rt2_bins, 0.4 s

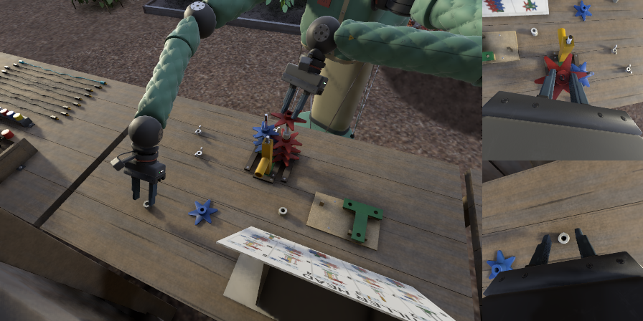R 1149 44 47, 51 22 -83, 39 -92 0, 47. L 708 229 206, 56 3 -83, 5 -100 0, 27. Camera 1178 544 698, -40 -47 -79, -71 70 -6

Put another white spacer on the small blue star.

0 130 129 113 128 128 128 147 128 128 128 128 128 128 255
